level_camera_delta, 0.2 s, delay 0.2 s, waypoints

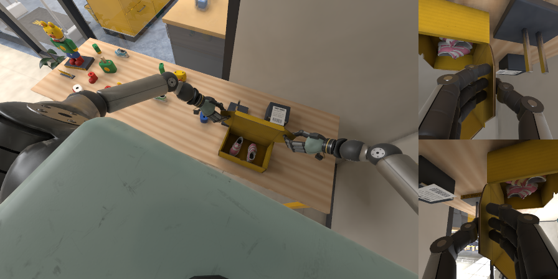R 366 676 320, -58 64 50, -62 6 -78, 4, tips 0 -15 145, 23 6 147, 0 7 146, -23 6 147. L 75 678 445, 76 64 -8, 15 -6 99, 1, tips 0 11 145, 23 -6 147, 0 -7 147, -23 -7 147. Base. Camera 849, 0 91 42, 100 0 0

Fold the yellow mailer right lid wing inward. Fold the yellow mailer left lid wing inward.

R485500485496545506496t500516493i500493497m500495498r500493497 L500500475492455499499t500486493i500506498m500505497r500510496 B499499499
